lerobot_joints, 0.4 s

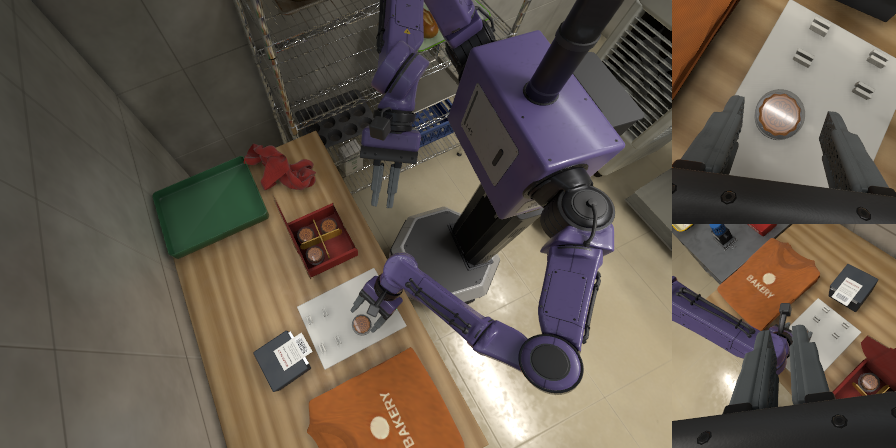R joints 148 17 69 99 127 46 -4, 436 137 513, 32 65 -69, 89 -45 -1, 16. L joints 87 59 67 120 13 88 79, 510 275 104, 50 28 -82, 49 -87 0, 64. Torso joints 827. Base. Camera 555 399 1083, -4 -39 -92, -96 27 -7
{"right_j1.pos": 148.0, "right_j2.pos": 16.9, "right_j3.pos": 69.2, "right_j4.pos": 98.6, "right_j5.pos": 126.8, "right_j6.pos": 45.5, "right_j7.pos": -3.7, "right_grip.pos": 17, "left_j1.pos": 87.0, "left_j2.pos": 59.2, "left_j3.pos": 67.1, "left_j4.pos": 119.5, "left_j5.pos": 12.9, "left_j6.pos": 88.3, "left_j7.pos": 78.7, "left_grip.pos": 69, "t1.pos": 827.3, "forward.pos": 0.0, "left.pos": 0.0, "turn_left.pos": 0.0}

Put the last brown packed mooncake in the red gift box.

{"right_j1.pos": 148.0, "right_j2.pos": 16.9, "right_j3.pos": 69.2, "right_j4.pos": 98.5, "right_j5.pos": 126.9, "right_j6.pos": 45.5, "right_j7.pos": -3.7, "right_grip.pos": 17, "left_j1.pos": 82.6, "left_j2.pos": 56.6, "left_j3.pos": 66.3, "left_j4.pos": 113.8, "left_j5.pos": 11.4, "left_j6.pos": 83.0, "left_j7.pos": 82.1, "left_grip.pos": 62, "t1.pos": 827.2, "forward.pos": 0.0, "left.pos": 0.0, "turn_left.pos": 0.0}
